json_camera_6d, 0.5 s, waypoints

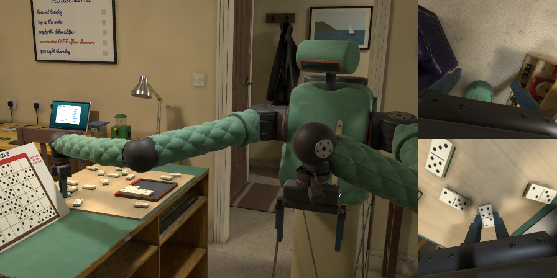R -598 218 1806, -1 98 22, 55 19 -82, 26. L 210 213 925, -1 97 22, -93 -9 35, 110. Base. Camera 652, 1 -98 -22
{"right": {"position": [-0.598, 0.218, 1.806], "rotation": [0.837, -0.112, 0.535, 0.546, 0.186, -0.816], "gripper": 0.026}, "left": {"position": [0.210, 0.213, 0.925], "rotation": [-0.361, 0.205, -0.910, -0.932, -0.087, 0.351], "gripper": 0.110}, "base": [0.000, 0.000, 0.000]}

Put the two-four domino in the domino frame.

{"right": {"position": [-0.590, 0.193, 1.803], "rotation": [0.828, -0.114, 0.550, 0.561, 0.187, -0.806], "gripper": 0.018}, "left": {"position": [0.210, 0.212, 0.925], "rotation": [-0.361, 0.205, -0.910, -0.932, -0.088, 0.351], "gripper": 0.110}, "base": [0.000, 0.000, 0.000]}
